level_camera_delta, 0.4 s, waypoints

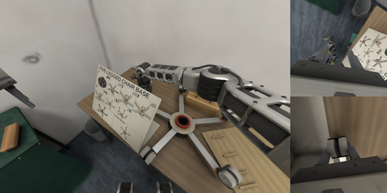R -6 452 404, 0 100 -3, 51 2 86, 49. L -362 224 151, 1 100 -1, 40 0 91, 62. Base. Head 0 46. Camera 531, 0 72 69, 100 0 0

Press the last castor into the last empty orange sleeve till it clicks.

R500520500500500500490 L500500500 B500500500
